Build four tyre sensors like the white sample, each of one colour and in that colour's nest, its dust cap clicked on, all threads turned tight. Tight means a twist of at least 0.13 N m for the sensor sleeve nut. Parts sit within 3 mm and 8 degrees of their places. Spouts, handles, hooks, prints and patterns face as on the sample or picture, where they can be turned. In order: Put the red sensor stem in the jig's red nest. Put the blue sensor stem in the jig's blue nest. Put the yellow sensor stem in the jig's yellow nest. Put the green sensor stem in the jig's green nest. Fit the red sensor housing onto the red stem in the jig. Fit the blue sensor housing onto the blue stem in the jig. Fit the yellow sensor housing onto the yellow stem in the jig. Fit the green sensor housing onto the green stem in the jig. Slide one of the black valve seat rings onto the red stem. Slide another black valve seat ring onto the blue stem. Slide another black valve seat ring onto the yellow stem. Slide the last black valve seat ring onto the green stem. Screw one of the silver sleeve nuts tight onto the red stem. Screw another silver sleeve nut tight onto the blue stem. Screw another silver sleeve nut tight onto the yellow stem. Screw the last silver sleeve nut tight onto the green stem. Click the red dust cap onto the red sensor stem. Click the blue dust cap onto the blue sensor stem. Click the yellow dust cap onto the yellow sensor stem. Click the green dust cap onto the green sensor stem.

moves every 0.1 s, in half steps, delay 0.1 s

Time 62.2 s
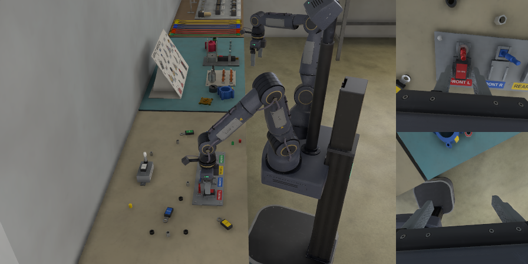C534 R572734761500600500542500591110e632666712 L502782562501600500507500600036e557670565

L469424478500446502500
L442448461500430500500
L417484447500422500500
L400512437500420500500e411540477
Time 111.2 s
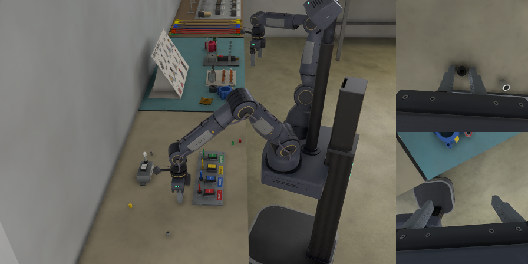C534 R572734761500600500542500591110e633666712 L474792557500600500508500600023e534683563

L502498500500500500491
hold
hold
hold
L504482506
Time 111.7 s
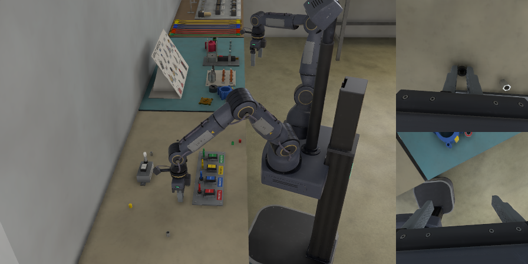C534 R572734761500600500542500591110e633666712 L474792557501600500508500600016e534683563

L509466514
L518450533
L529442554
L538438572
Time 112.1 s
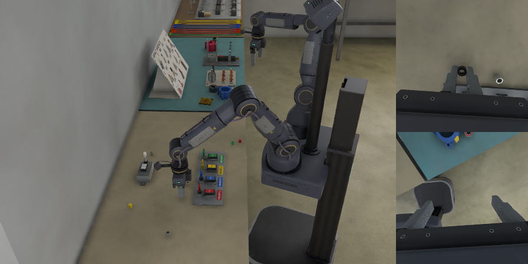C534 R572734761500600500542500591110e633666712 L476786560500600500508500600016e537680564

L542442578
L545446582
L545454582
L547466590
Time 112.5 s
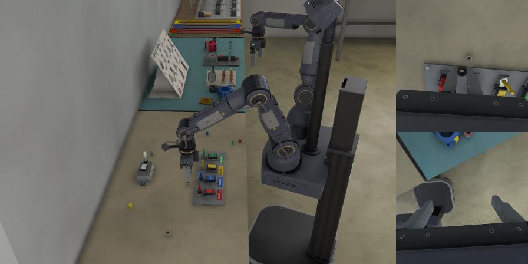C534 R572734761500600500542500591110e633666712 L483774576500600500508500600016e548672568

L549480591
L547498586
L542510578
L529518554
